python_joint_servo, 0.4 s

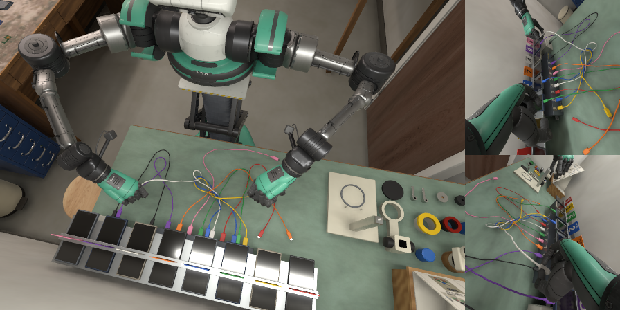R joints 106 50 -107 94 119 -49 -47, 534 -131 163, 8 -2 -100, 22 97 0, 2, tips 18 34 106, 19 57 108, 6 45 62, -10 43 56, -22 42 51. L joints 93 84 -80 118 97 -54 -40, 483 281 231, 33 15 -93, -42 91 0, 14, tips 17 -26 106, 17 -68 108, 6 -44 75, -10 -40 66, -21 -39 60. Torso joints 260. Base. Camera 672 218 909, -41 -9 -91, -20 98 0
right.servo_j([1.858, 0.876, -1.864, 1.634, 2.069, -0.859, -0.815])
right.gripper.move(0.002)
right.move_thumb(0.018, 0.034, 0.106)
right.move_index(0.019, 0.057, 0.108)
right.move_middle(0.006, 0.045, 0.062)
right.move_ring(-0.010, 0.043, 0.056)
right.move_little(-0.022, 0.042, 0.051)
left.servo_j([1.621, 1.472, -1.395, 2.061, 1.696, -0.946, -0.690])
left.gripper.move(0.014)
left.move_thumb(0.017, -0.026, 0.106)
left.move_index(0.017, -0.068, 0.108)
left.move_middle(0.006, -0.044, 0.075)
left.move_ring(-0.010, -0.040, 0.066)
left.move_little(-0.021, -0.039, 0.060)
torso.move(0.260)
base.move(0.000, 0.000, 0.000)

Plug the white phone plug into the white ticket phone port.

right.servo_j([1.711, 0.667, -1.772, 1.369, 2.170, -0.964, -1.119])
right.gripper.move(0.000)
right.move_thumb(0.019, 0.045, 0.101)
right.move_index(0.020, 0.047, 0.102)
right.move_ring(-0.010, 0.044, 0.055)
right.move_little(-0.021, 0.042, 0.051)
left.servo_j([1.620, 1.471, -1.396, 2.061, 1.696, -0.945, -0.689])
left.gripper.move(0.015)
left.move_index(0.018, -0.068, 0.107)
left.move_middle(0.006, -0.044, 0.074)
left.move_little(-0.022, -0.039, 0.059)
